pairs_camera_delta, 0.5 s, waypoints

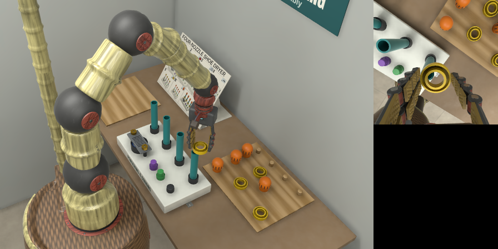R 52 72 1568, -3 73 68, 93 27 -24, 57. Base. Camera 2144, 4 -73 -69

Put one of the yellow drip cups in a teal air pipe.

position x=-18 y=+5 z=+11 rotation rx=-0.1 ry=+0.1 rz=+0.9 grip=-4 | base forward=+0 left=+0 turn_left=+0.0
